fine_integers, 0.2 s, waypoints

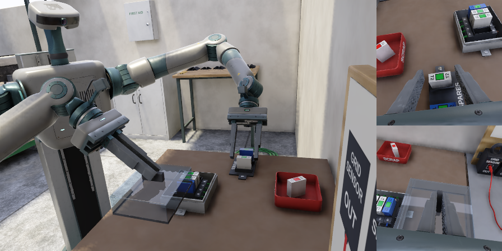R 680 -42 168, 67 38 -64, 50 -87 0, 11. L 645 317 60, 37 -63 -68, -87 -50 0, 64. Base. Camera 1133 -304 442, -73 60 -33, 66 75 -8
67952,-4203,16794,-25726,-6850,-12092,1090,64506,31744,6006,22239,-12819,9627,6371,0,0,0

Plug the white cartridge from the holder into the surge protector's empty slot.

67945,-4289,16822,-25705,-6846,-12112,0,64455,31713,6200,22157,-12894,9588,3385,-14,43,-2
